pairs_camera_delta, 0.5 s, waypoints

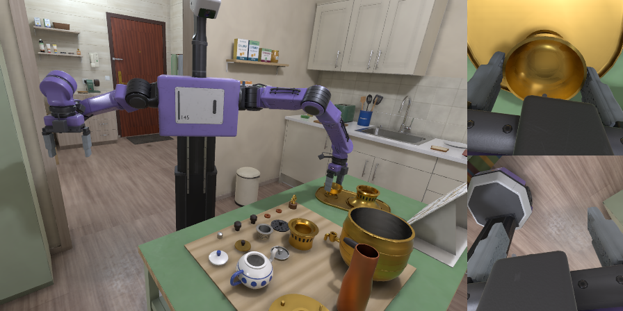R -534 -10 799, -6 94 34, -98 1 -20, 94. L 494 152 1210, -6 94 34, -79 16 -60, 89. Base. Camera 578, 6 -94 -34

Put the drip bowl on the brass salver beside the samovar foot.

R: position x=+0 y=+0 z=+0 | L: position x=-1 y=+14 z=+4 rotation rx=+0.4 ry=+0.2 rz=-0.4 grip=-19 | base forward=+0 left=+0 turn_left=+0.0
